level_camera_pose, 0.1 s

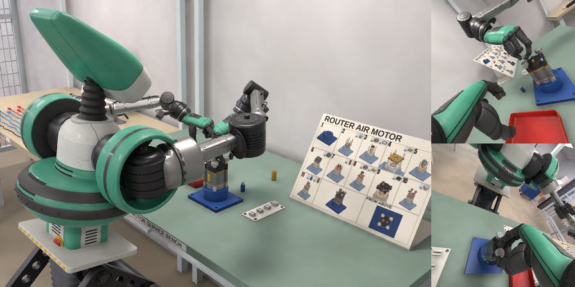R 37 567 1436, 1 100 -2, -95 1 -32, 16, tips 15 32 124, 24 62 126, 6 62 125, -10 40 66, -21 39 60. L -23 601 1602, 32 94 -13, -86 34 38, 68, tips 15 -5 125, 24 -88 125, 6 -88 125, -10 -40 66, -22 -39 60. Base. Camera 722, 0 34 94, 100 -1 0
R509642609501600498405501468016t500500500i500500500m500500500r500500500l500500500 L494650650532594487414534538068t500500500i500500500m500500500r500500500l500500500 B500500500

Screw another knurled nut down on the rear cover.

R509642608500600499401501513000t502520494i498492497m500492497r500500498l500500498 L495650650532594487414534538068t500501500
